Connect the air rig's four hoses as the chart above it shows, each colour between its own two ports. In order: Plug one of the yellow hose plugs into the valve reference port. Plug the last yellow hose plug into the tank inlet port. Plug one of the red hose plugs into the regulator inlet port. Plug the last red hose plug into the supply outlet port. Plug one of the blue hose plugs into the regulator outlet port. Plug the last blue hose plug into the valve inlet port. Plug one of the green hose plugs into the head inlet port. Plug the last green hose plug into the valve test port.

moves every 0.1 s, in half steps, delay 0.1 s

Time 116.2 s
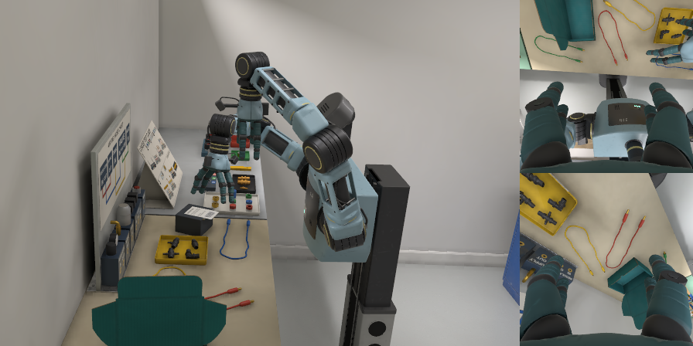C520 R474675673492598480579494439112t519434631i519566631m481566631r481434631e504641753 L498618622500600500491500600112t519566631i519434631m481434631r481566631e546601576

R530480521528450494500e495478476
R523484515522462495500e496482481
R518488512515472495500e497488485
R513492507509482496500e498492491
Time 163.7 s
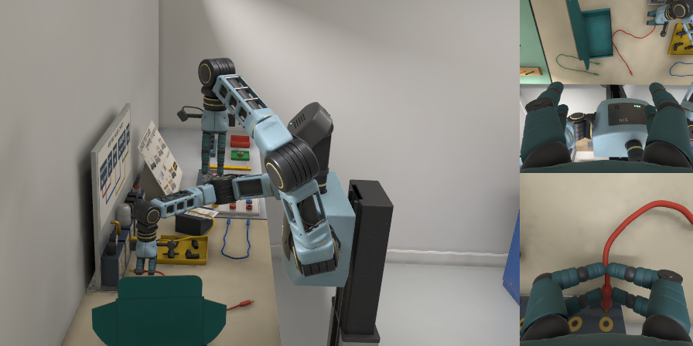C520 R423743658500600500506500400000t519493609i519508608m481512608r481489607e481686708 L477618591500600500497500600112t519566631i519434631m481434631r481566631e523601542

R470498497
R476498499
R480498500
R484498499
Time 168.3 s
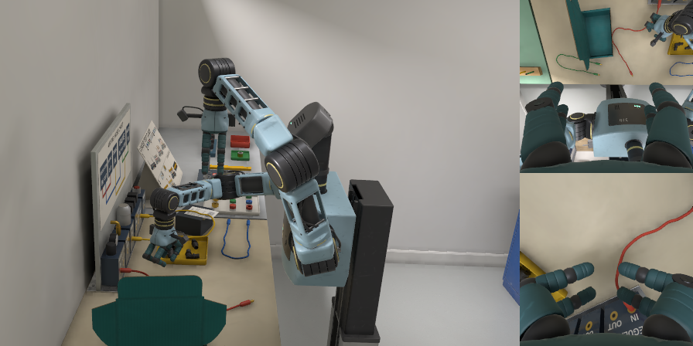C520 R440730653499600500442500418026t519479609i519521609m481521609r481478609e484685714 L477618591500600500497500600112t519566631i519434631m481434631r481566631e523601542

R618508467498604498500
R618508467500604498500
R616510466500604498500e510518502
R616510466498602498500e506514499
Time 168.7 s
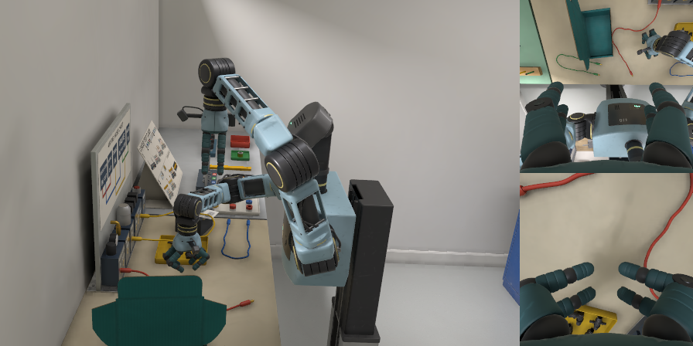C520 R458731647499600500407499464027t519479609i519521609m481521609r481478609e488689716 L477618591500600500497500600112t519566631i519434631m481434631r481566631e523601542

R614512466498602498500e498502498
R614512468498602498500e498510491
R611514469498604498500e493506484
R609518469500600498500e493516478
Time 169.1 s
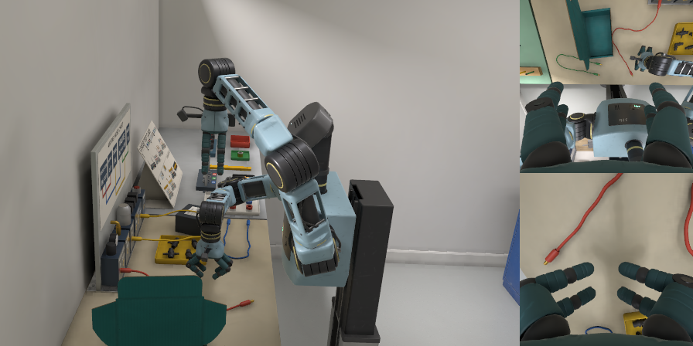C520 R476733642499600500402499521027t519479609i519521609m481521609r481478609e488691716 L477618591500600500497500600112t519566631i519434631m481434631r481566631e523601542

R605524470500594498500
R590534475500582498500
R572544479498568498500
R548550486498548500500
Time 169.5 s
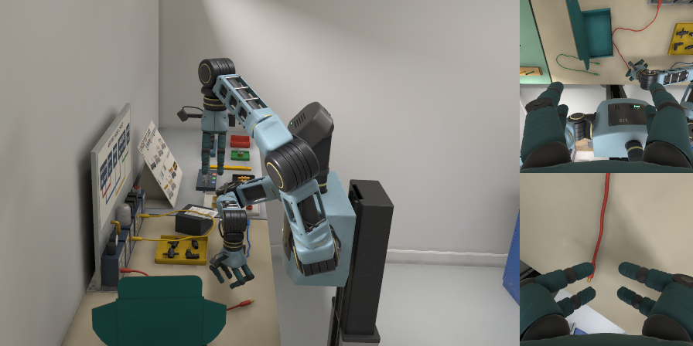C520 R493737637500600501427499568027t519479609i519521609m481522609r481478609e488695712 L477618591500600500497500600112t519566631i519434631m481434631r481566631e523601542

R528548494498528500500
R513534497
R506518499
hold
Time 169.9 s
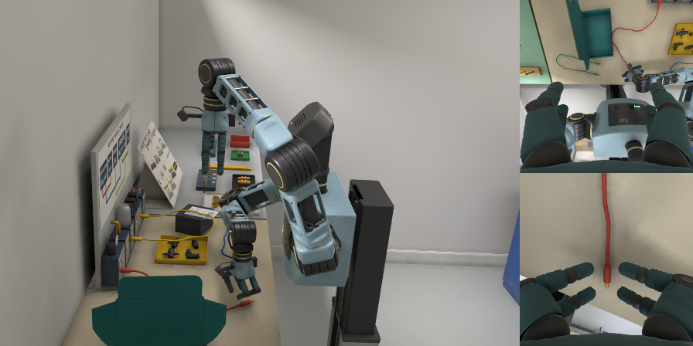C520 R499745635500600500443500582027t519479609i519521609m481522609r481478609e491701710 L477618591500600500497500600112t519566631i519434631m481434631r481566631e522601542

hold
hold
R500514500
R498530502502502500500
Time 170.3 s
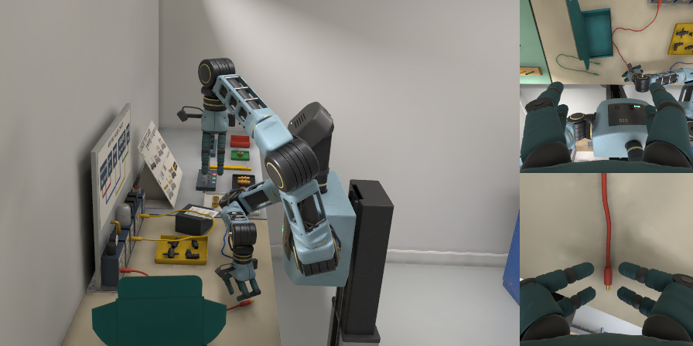C520 R499746635500600500443500582027t519479609i519521609m481522609r481478609e491701711 L477618591500600500497500600112t519566631i519434631m481434631r481566631e522601542

R496544501
R496548501t500505500i500495500m500495500r500505500
R498544502
R500536502t500505500i500495500m500495500r500505500
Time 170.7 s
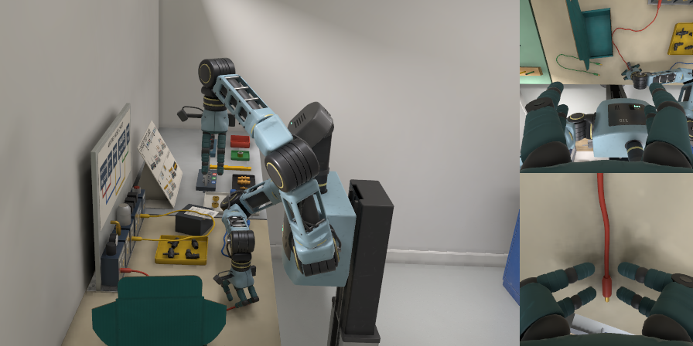C520 R498752635500600501444500583022t519481609i519519609m481519609r481480609e493703711 L477618591500600500497500600112t519566631i519434631m481434631r481566631e523601542

R502522500t500505500i500495500m500495500r500505500
Rt500505500i500495500m500495500r500505500
Rt500505500i500495500m500495500r500505500
Rt500505500i500495500m500499500r500501500
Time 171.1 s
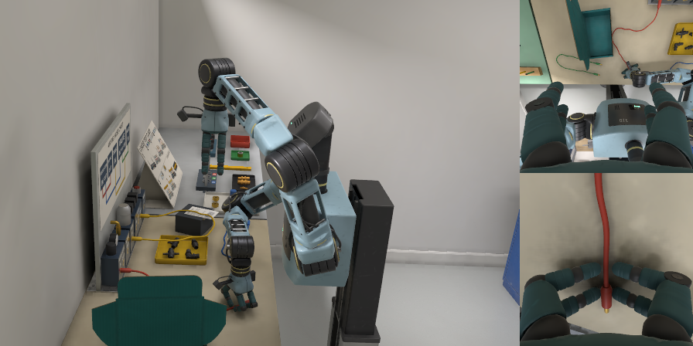C520 R498756636500600501444500583011t519487609i519514609m481514609r481485609e494704711 L477618591500600500497500600112t519566631i519434631m481434631r481566631e523601542

Rt500505500i500495500
Rt500505500i500495500
Rt500505500i500495500
Rt500504497i500494496m500494496r500506496
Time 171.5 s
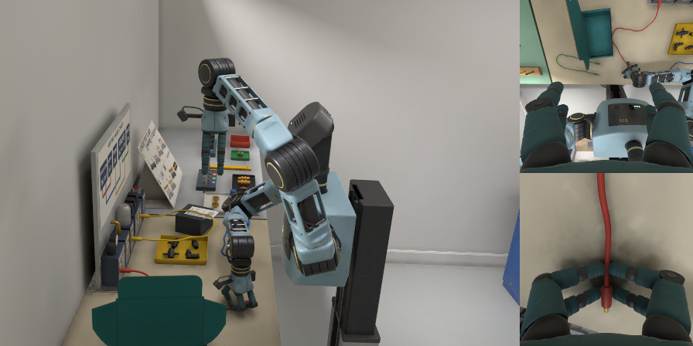C520 R498756635500600500444500583002t519491610i519510610m481514610r481486610e494704711 L477618591500600500497500600112t519566631i519434631m481434631r481566631e522601542

Rt500511490i500483485m500483487r500517487
Rt500517482i500476473m500476476r500524476
Rt500518480i500475470m500475472r500525473
Rt500518481
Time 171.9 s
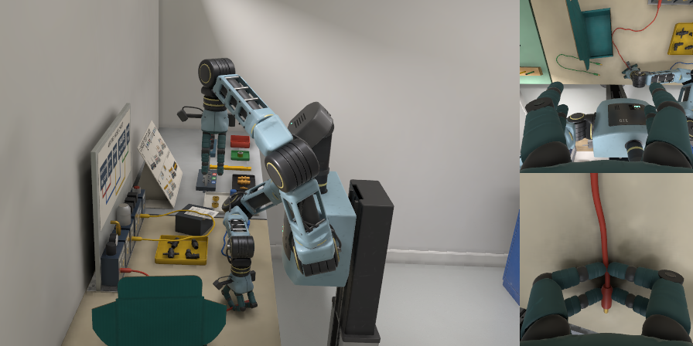C520 R498756636500600500444500583000t519492609i519509609m481512608r481489608e494704711 L477618591500600500497500600112t519566631i519434631m481434631r481566631e522601542

R502500500i500476472r500523474
Rt500517482
R500490500500498500500e492492500
R500470502500496500500m500476473e487486501
R492444507500484500500e480472506
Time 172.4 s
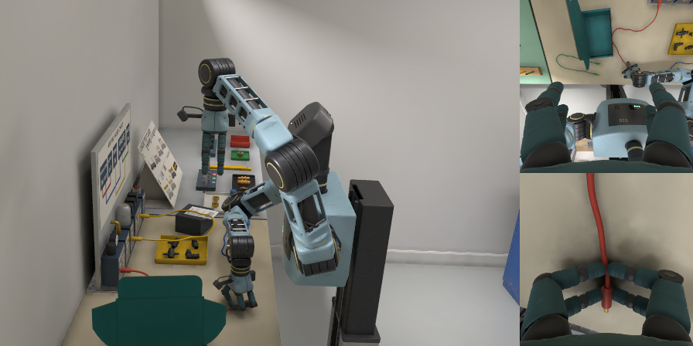C520 R498755636500600501444500583000t519493609i519509609m481512608r481489608e494704711 L477618591500600500497500600112t519566631i519434631m481434631r481566631e523601542

R480422518500464500500e478456516
R460410532500440500500e477436532
R440410548500420500500
R427416562500408500500
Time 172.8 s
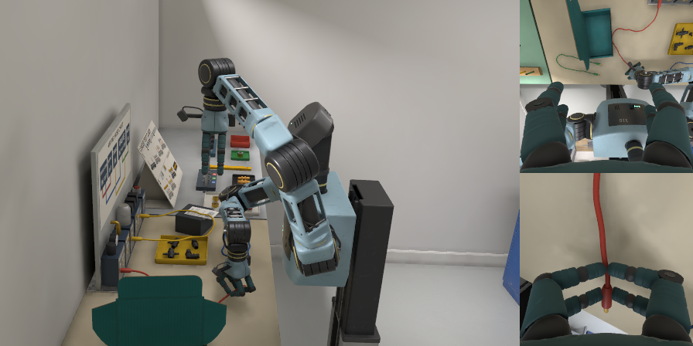C520 R494743639500600500427500568000t519493609i519509609m481512608r481489608e491697714 L477618591500600500497500600112t519566631i519434631m481434631r481566631e523601542

R417424568500402500500
R414434573500400500500
R410446574500398500500
R405460577500398500500
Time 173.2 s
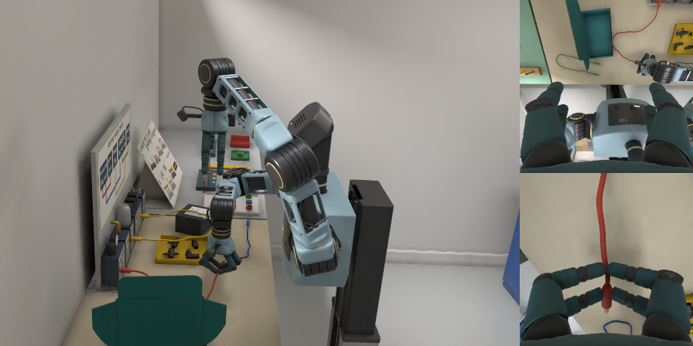C520 R480731650500600500402500520000t519493609i519508609m481512608r481489608e492685724 L477618591500600500497500600112t519566631i519434631m481434631r481566631e523601542

R403472579500398500500
R400484580500398500500
R398494582500398502500
R398502584500398502500
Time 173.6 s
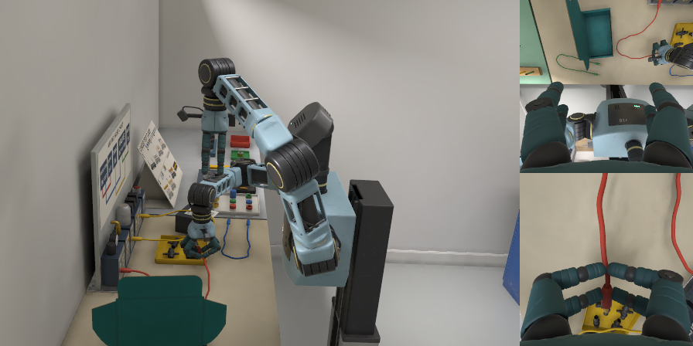C520 R464727663501600499407501463000t519493609i519508609m481512608r481489608e497678731 L477618591500600500497500600112t519566631i519434631m481434631r481566631e523601542

R400508584502398502500
R400514584502398502500e500488502
R400518580502398502500
R403526577502400502500
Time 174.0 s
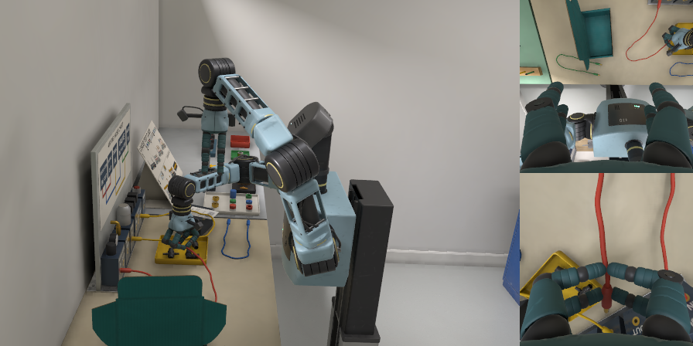C520 R447728677501600499442500419000t519493609i519508608m481512608r481489608e499676733 L477618591500600500497500600112t519566631i519434631m481434631r481566631e523601542

R406536572502404502500
R413548559502416502500
R426560539502432502500
R442562520502454502500
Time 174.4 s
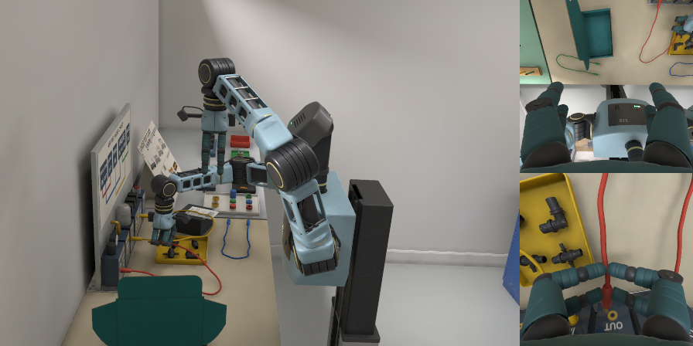C520 R433733688501600499485499401000t519493609i519508608m481512608r481489608e496676731 L477618591500600500497500600112t519566631i519434631m481434631r481566631e523601542

R456554507502472502500
R469538499
hold
hold
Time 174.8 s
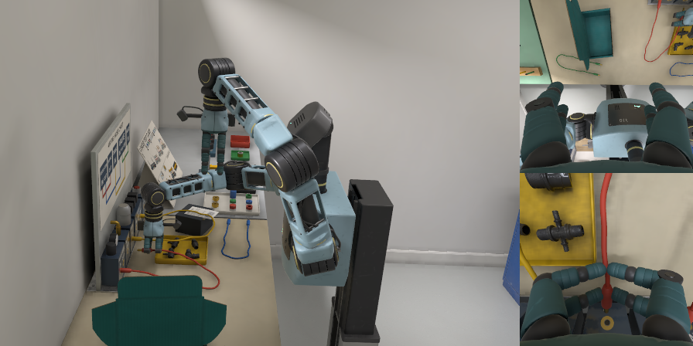C520 R423742690501600499506499400000t519493609i519508608m481512608r481489608e491679726 L477618591500600500497500600112t519566631i519434631m481434631r481566631e523601542

hold
hold
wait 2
R491498496
R480496496
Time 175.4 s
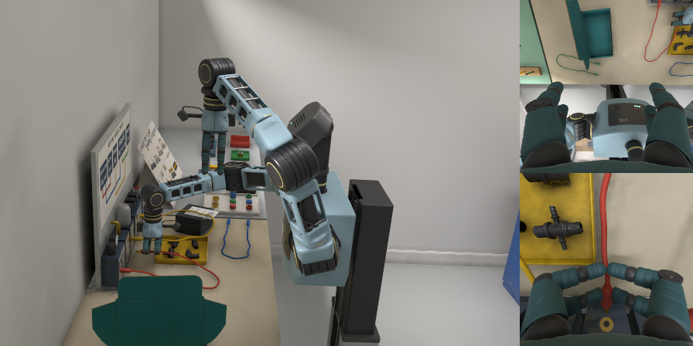C520 R423743690500600500506500400000t519493609i519508608m481512608r481489608e491680725 L477618591500600500497500600112t519566631i519434631m481434631r481566631e523601542

R470496496
R468496495
R474498496
R480498498
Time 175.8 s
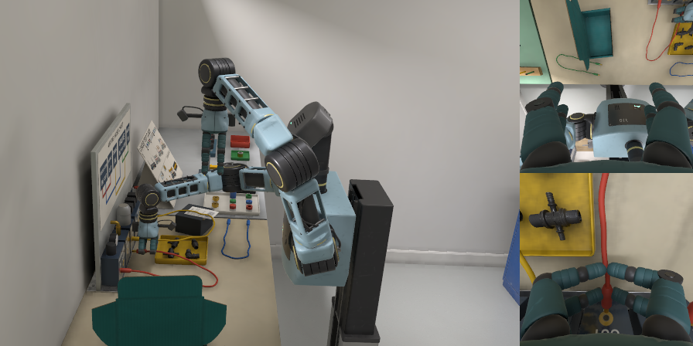C520 R419743690501600500507500400000t519493609i519508608m481512608r481489608e488680721 L477618591500600500497500600112t519566631i519434631m481434631r481566631e523601542

R484498499
R484498499
R484498499
R482500498
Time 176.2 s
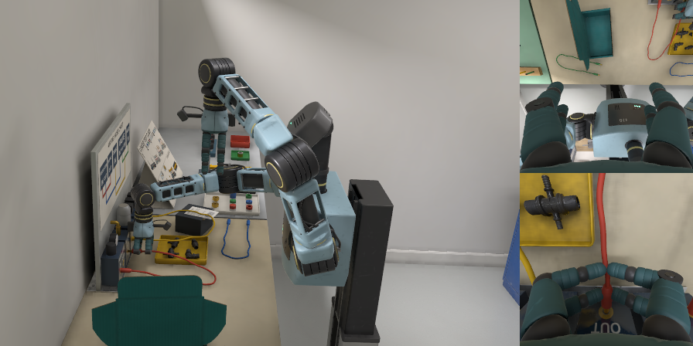C520 R415743690501600500506500400000t519493609i519508608m481512608r481489608e486680718 L477618591500600500497500600112t519566631i519434631m481434631r481566631e523601542

R480500498
R478500497
R478500497
R476498499
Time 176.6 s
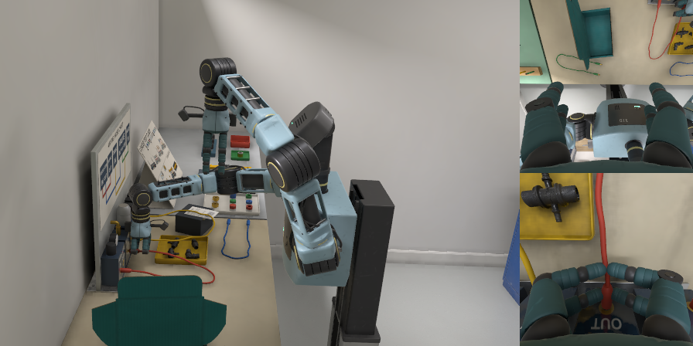C520 R413743690501600500506500400000t519493609i519508608m481512608r481489608e484680716 L478618591500600500497500600112t519566631i519434631m481434631r481566631e522601542

R472500498
R470500497
R474500496
R478500497
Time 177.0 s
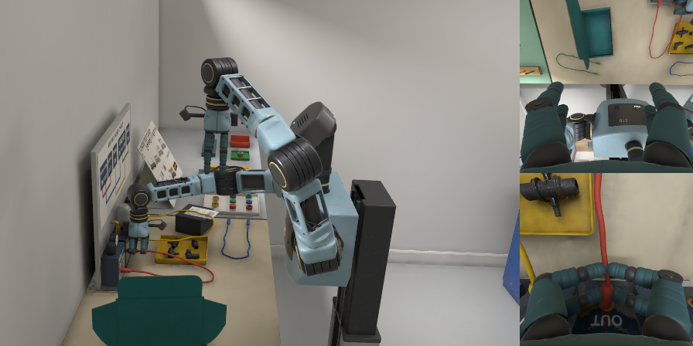C520 R412743690500600500507500400000t519493608i519508608m481512608r481489608e483680713 L479618591500600500497500600112t519566631i519434631m481434631r481566631e522601542

R490500498
R500500498
R506500499
R509498498
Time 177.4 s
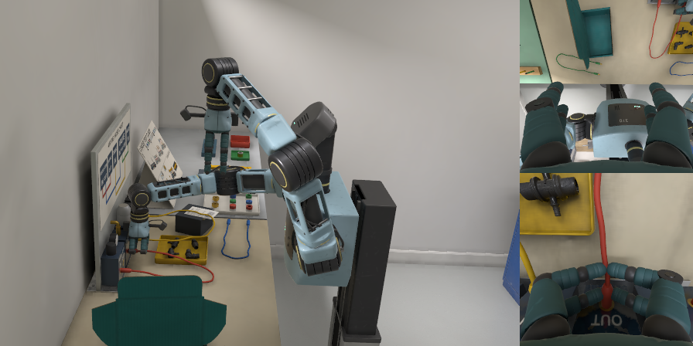C520 R412743690499600500507500400000t519493609i519508608m481512608r481489608e483680714 L479618591499600500497500600112t519566631i519434631m481434631r481566631e522601542

Re503490507
R507498497
hold
hold
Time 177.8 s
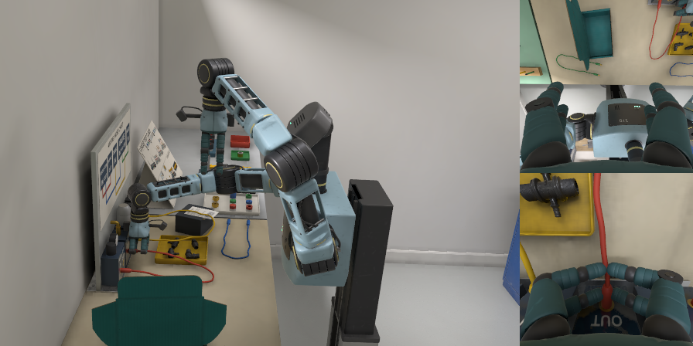C520 R412743690500600500506500400000t519493609i519508608m481512608r481489608e484679716 L477618591500600500497500600112t519566631i519434631m481434631r481566631e522601542

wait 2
R505500497t500515485i500478476m500477477r500521478
Rt500506492i500488488m500486488r500512489
Rt500494499i500504498m500500498r500498499
Rt500489501i500510501m500506501r500493501
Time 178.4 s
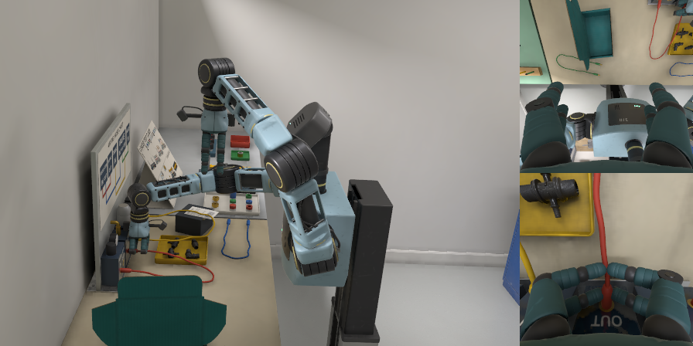C520 R412743690500600500506500400000t519492608i519508608m481512608r481489608e484679716 L477618591500600500497500600112t519566631i519434631m481434631r481566631e523601542

Rt500489502i500512502m500507501r500493501
Rm500507501r500493502
R502498500t500498501i500504501m500503501r500497501
Ri500501500
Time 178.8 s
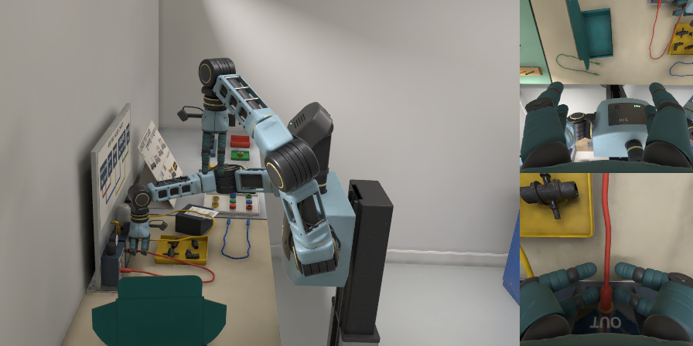C520 R412743689500600500506500400021t519481609i519518609m481518609r481482609e484679716 L477618591500600500497500600112t519566631i519434631m481434631r481566631e523601542

R504488499t500501500i500499500m500499500r500501500
R510470500
R524448501
R548428504
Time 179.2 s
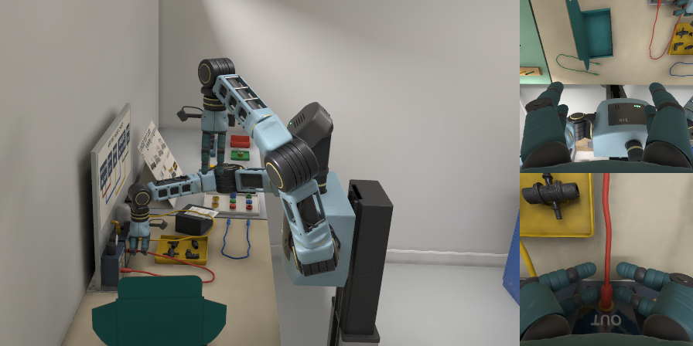C520 R412742690500600500507500400021t519481610i519519609m481519609r481481609e484678717 L477618591500600500497500600112t519566631i519434631m481434631r481566631e523601542

R573424522
R593436553500502500500
R604456586500504500500t500497500i500503500m500503500r500497500
R607476608500504498500
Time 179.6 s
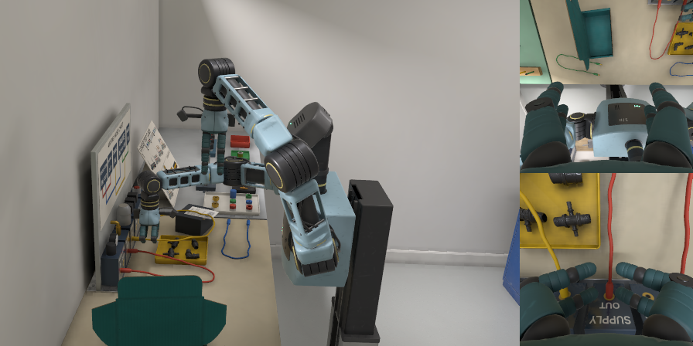C520 R422731693499600500506500400021t519481609i519518609m481519609r481481609e491675727 L477618591500600500497500600112t519566631i519434631m481434631r481566631e523601542

R607486618500504498500m500502500
R606490622500504498500
R606492622500504498500
R606492622500504498500
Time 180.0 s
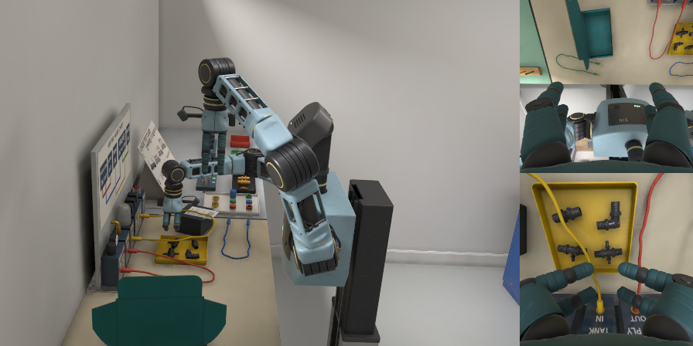C520 R439727711499600500504500400026t519478609i519521609m481521609r481479609e510671741 L477618592500600500497500600112t519566631i519434631m481434631r481566631e523601542

R606492622500504498500
R606492622500506498500
R606492622
R604492621500504498500
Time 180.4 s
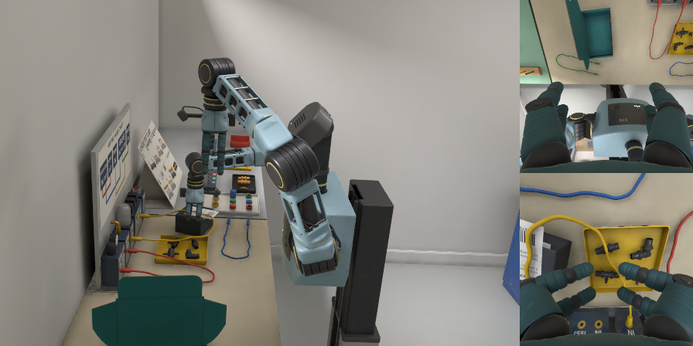C520 R456726732499600500502500400027t519478609i519521609m481521609r481479609e531664747 L477618591500600500497500600112t519566631i519434631m481434631r481566631e522601542

R604492621500504498500e599468495
R604490621502504498500
R603490619502506500500
R598492612
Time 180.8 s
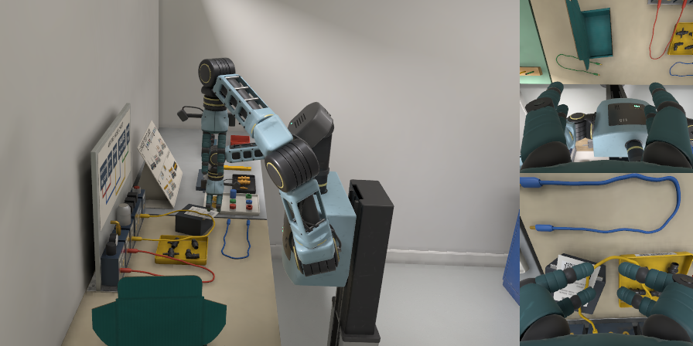C520 R473725752500600500499500400027t519478609i519521609m481521609r481479609e548658747 L477618591500600500497500600112t519566631i519434631m481434631r481566631e522602542

R588494601
R577494589500504498500
R564494573
R549494556
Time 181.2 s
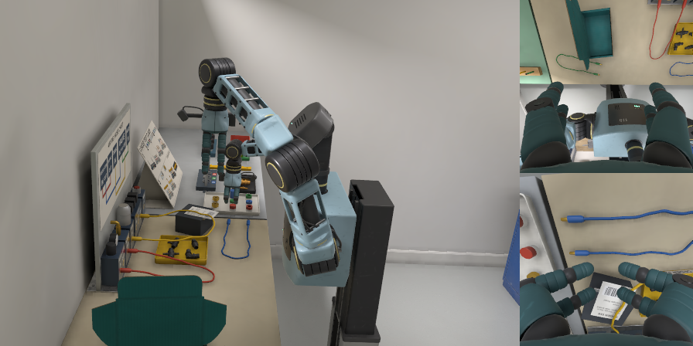C520 R487725770499600500497500400027t519478609i519521609m481521609r481479609e559655745 L477618591500600500497500600112t519566631i519434631m481434631r481566631e522602542

R535496536
R520496519
hold
hold
